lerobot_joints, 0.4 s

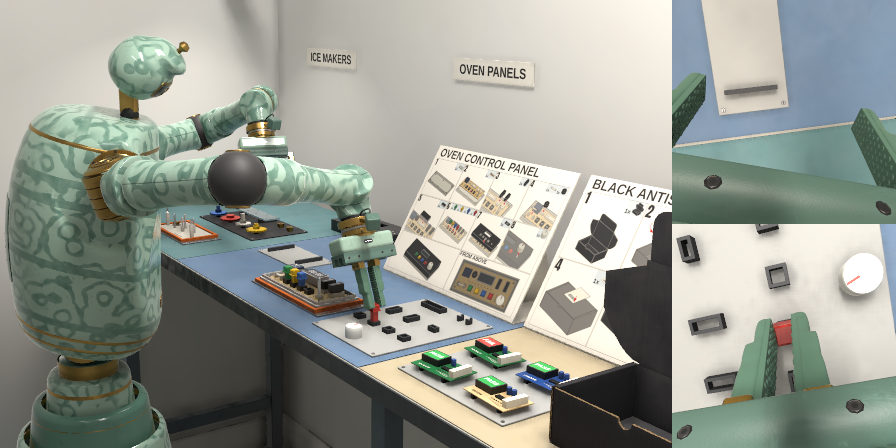R joints 121 53 -115 104 -137 106 84, 547 -363 48, 16 -37 -92, -92 -38 0, 13. L joints 98 65 -64 128 -102 103 -52, 405 191 152, 3 -41 -91, -100 -7 0, 110. Torso joints 229. Base. Camera 228 -1875 556, 16 96 -23, 99 -16 0
{"right_j1.pos": 120.8, "right_j2.pos": 53.1, "right_j3.pos": -115.0, "right_j4.pos": 103.9, "right_j5.pos": -137.1, "right_j6.pos": 106.3, "right_j7.pos": 84.1, "right_grip.pos": 12, "left_j1.pos": 97.7, "left_j2.pos": 64.6, "left_j3.pos": -63.6, "left_j4.pos": 128.4, "left_j5.pos": -101.7, "left_j6.pos": 102.8, "left_j7.pos": -51.8, "left_grip.pos": 100, "t1.pos": 229.1, "forward.pos": 0.0, "left.pos": 0.0, "turn_left.pos": 0.0}

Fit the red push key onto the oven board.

{"right_j1.pos": 128.2, "right_j2.pos": 51.6, "right_j3.pos": -113.8, "right_j4.pos": 107.0, "right_j5.pos": -134.8, "right_j6.pos": 114.8, "right_j7.pos": 81.5, "right_grip.pos": 6, "left_j1.pos": 97.7, "left_j2.pos": 64.6, "left_j3.pos": -63.6, "left_j4.pos": 128.4, "left_j5.pos": -101.6, "left_j6.pos": 102.8, "left_j7.pos": -51.8, "left_grip.pos": 100, "t1.pos": 229.2, "forward.pos": 0.0, "left.pos": -0.2, "turn_left.pos": 0.0}
